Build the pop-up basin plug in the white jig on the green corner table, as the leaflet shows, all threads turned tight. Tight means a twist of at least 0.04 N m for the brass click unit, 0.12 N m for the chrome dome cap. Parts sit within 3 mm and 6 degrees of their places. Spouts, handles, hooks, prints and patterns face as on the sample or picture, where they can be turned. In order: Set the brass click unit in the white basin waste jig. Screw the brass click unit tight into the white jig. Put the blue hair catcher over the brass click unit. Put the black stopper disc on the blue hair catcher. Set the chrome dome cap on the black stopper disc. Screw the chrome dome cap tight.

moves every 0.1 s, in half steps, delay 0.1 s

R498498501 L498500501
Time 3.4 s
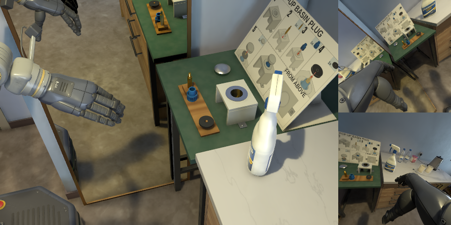C546 R454648394522593530596486475096t515488623i521606624m504606625r487607622l472604602e380672375 L411658480500600501403500474096t515512623i521394624m504394625r487393622l472396602e356653424

Lm500502500
Li498500500m500519499r500511501l500502501
Li496500500m500544485r500542494l502524507
Li495500500m502555462r502564467l506554496
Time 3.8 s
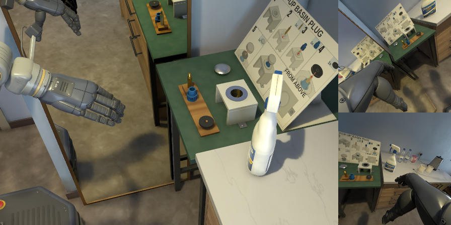C546 R454648394521593530596486475096t515488623i521606624m504606625r487607622l472604602e381671375 L411658480500600501403500474096t515512623i520394624m504406625r487400622l472398603e356653424

L496498500m502541456r503551448l507561468
Li498500500m502518469l504538454
Lr501504479l502512463
Lm500501493l500500483
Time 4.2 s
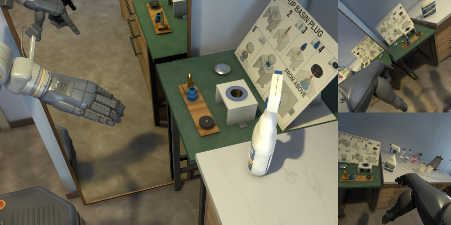C546 R454648394522593530596486475096t515488623i521606624m504606625r487607622l472604602e381671375 L411658480500600501403500474071t515512623i516396624m506456580r490460572l478462570e356653424

Lr500500495l501499494
hold
Lr500500498 B501500499
Lr500499499 B502500497
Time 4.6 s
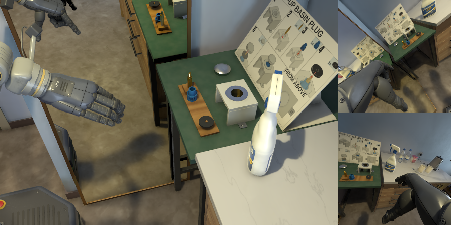C546 R454648394522593530596486475096t515488623i521606624m504606625r487607622l472604602e381671375 L411658480500600501403500474072t515512623i516395624m506456575r490460567l479461559e356653424

B504500495
B505500494
B506499494
B506499493
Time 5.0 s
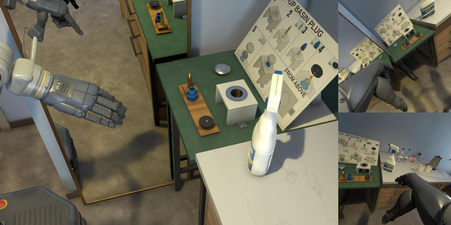C546 R456648393522593530595486474096t515488623i521606624m504606625r487607622l472604602e382671375 L414658479500600501403500476072t515512623i516395624m506456575r490460566l479460559e357653424

B507499491
B508500490
B509500489
B510499489
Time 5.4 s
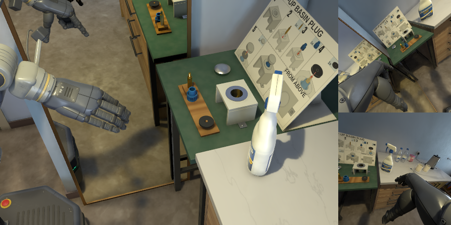C546 R458648390523593529595486471096t515488623i521606624m504606625r487607622l472604602e384671374 L419658477500600501402500478072t515512623i516395624m506456575r490460566l479460559e361653424

B510499488
R497500499 B510499488
B510499487
B511499488
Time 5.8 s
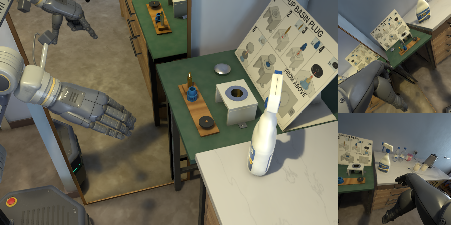C546 R462648386524593528594486468096t515488623i521606624m504606625r487607622l472604602e386672373 L426658475500600501402500482072t515512623i516395624m506456575r490460566l479460559e365653424

B510499488
B510499488
L498500501 B510499488
B510500489
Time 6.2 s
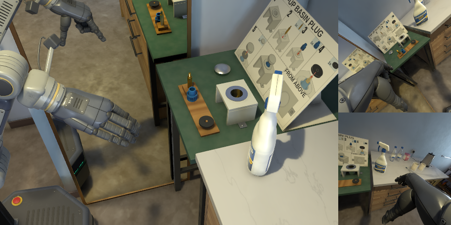C546 R465648381525593527592486464096t515488623i521606624m504606625r487607622l472604602e389672371 L432658472500600501401500486072t515512623i516395624m506456575r490460566l479460559e370653423

B509500489
B508499490
B507499491
B506500492
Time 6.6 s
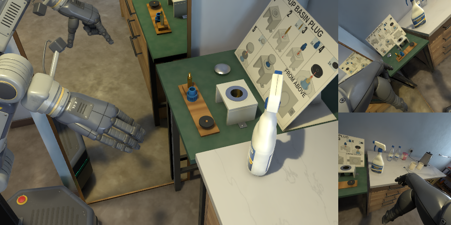C546 R467648378526593526591486461096t515488623i521606624m504606625r487607622l472604602e391672370 L438658469500600501401500489072t515512623i516395624m506456575r490460566l479460559e374653422

B505500493
B505499495
B504499496
hold
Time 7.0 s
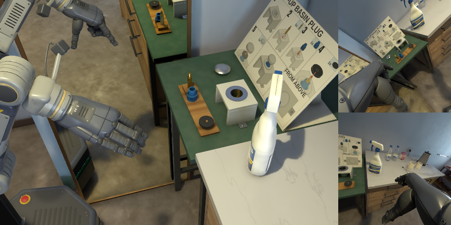C546 R469648375526593526590486460096t515488623i521606624m504606625r487607622l472604602e393672369 L441658467500600501400500491072t515512623i516395624m506456575r490460566l479460559e377653422

B501500499
hold
hold
hold
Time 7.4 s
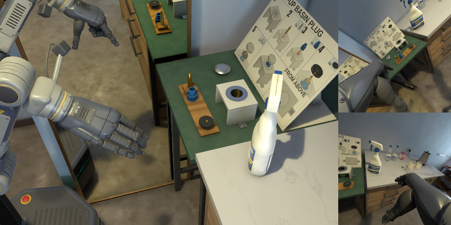C546 R469648375526593526590486459096t515488623i521606624m504606625r487607622l472604602e393672368 L441658467500600501400500491072t515512623i516395624m506456575r490460566l479460559e377653421

hold
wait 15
B501499500
B506496499
B516491499
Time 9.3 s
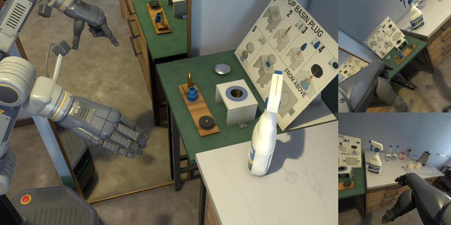C546 R469648375526593526590486459096t515488623i521606624m504606625r487607622l472604602e394672368 L442658467500600501400500491072t515512623i516395624m506456575r490460566l479460559e377653421

B527484498
B536478497
L515504493 B498501500
B494504501
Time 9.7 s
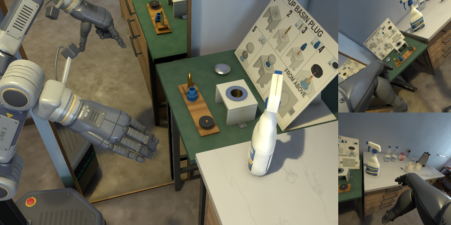C546 R476648371526593526590486459096t515488623i521606624m504606625r487607622l472604602e400671365 L448658463500600501400500491072t515512623i515394624m506457575r490460566l479460559e384653418

B490506501
hold
L494498501
R501500502
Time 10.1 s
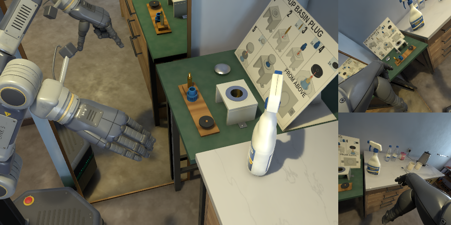C546 R472648373527593526590486459096t515488623i521606624m504606625r487607622l472604602e397672367 L445658465500600501400500491072t515512623i515394624m506457575r490460566l479460559e381654420

L507504503
L504502502
hold
hold
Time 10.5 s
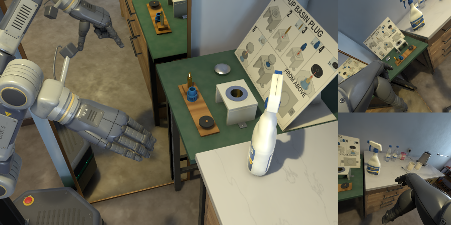C546 R473648373526593526590486459096t515488623i521606624m504606625r487607622l472604602e397672367 L445658465500600501400500491072t515512623i515394624m506457575r490460566l479460559e381653420

hold
hold
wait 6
B500494500
B500482500
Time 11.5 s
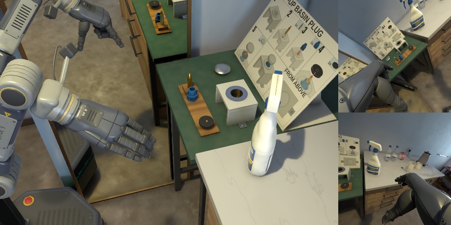C546 R473648373526593526590486459096t515488623i521606624m504606625r487607622l472604602e397672367 L445658465500600501400500491072t515512623i515394624m506457575r490460566l479460559e381653420

B500468500
B500458500
B500454500
B500459500
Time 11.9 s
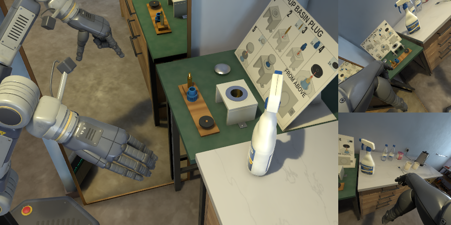C546 R474648359526593526590486459096t515488623i521606624m504606625r487607622l472604602e398672354 L447658451500600501400500491072t515512623i515394624m506457575r490460566l479460559e382653408

B500470500
B500486500
B504498500
B513501499
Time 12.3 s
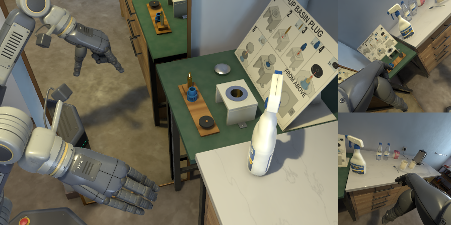C546 R475648346526593526590486459096t515488623i521606624m504606625r487607622l472604602e399672341 L448658438500600501400500491072t515512623i515394624m506457575r490460566l479460559e384653394

B525498498
B535494497
B543492496
B549491496
